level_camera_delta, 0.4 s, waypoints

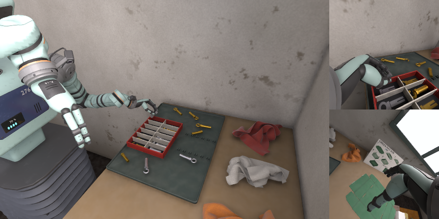R -203 256 316, 0 100 0, 69 0 -73, 81, tips 13 -10 103, 18 89 104, 3 90 105. L -76 562 818, 68 66 -32, -43 1 -90, 6, tips 13 -29 104, 20 -48 105, 5 -48 105. Camera 1439, -2 56 83, 100 4 0

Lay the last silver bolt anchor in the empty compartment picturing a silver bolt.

R500500500 L500519500500498500494t503483494i498510496m500508497
